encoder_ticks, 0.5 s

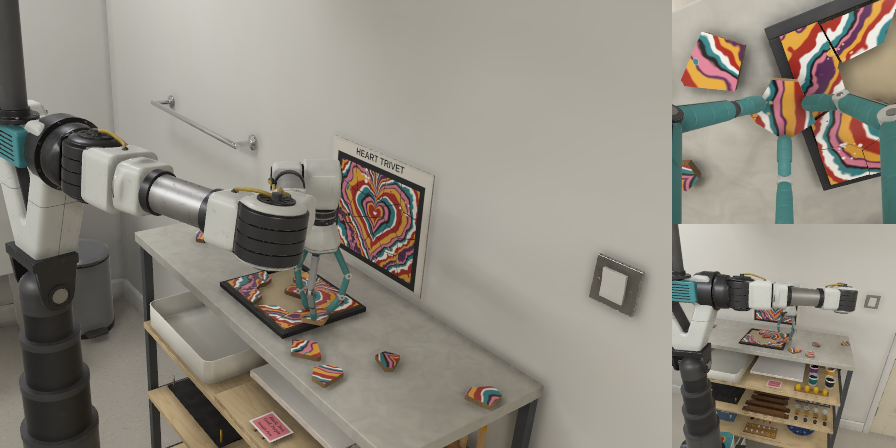R joints 85 84 -92 132 83 -84 18, 408 -389 54, 1 -1 -100, 86 52 0, 40, tips 0 -26 198, 23 13 198, -22 14 199. Torso joints 388. Base. Camera -524 -1295 792, 68 63 -38, 70 -71 6
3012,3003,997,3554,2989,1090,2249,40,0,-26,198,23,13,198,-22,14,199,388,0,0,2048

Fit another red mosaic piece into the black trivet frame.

3029,2874,961,3588,2970,1091,2698,25,0,-21,197,15,9,196,-14,8,196,389,0,0,2048
